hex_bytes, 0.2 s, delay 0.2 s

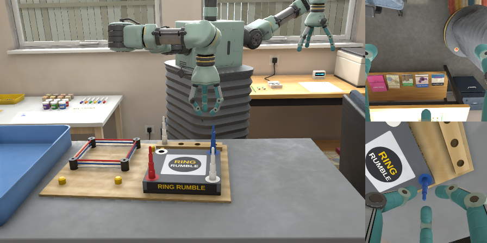R 67 334 1021, 0 100 -1, 87 0 50, 31, tips 0 -23 147, 20 12 147, -20 12 147. L 577 200 1487, -1 100 0, -88 -1 -47, 142, tips 0 82 147, 71 -41 147, -71 -41 147. Base. Camera 528, -1 34 94, 100 2 0

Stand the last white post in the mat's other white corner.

A2A71C867800800800C86800800800800800800800800800800800800800800800000800800800800800800800800800800800800
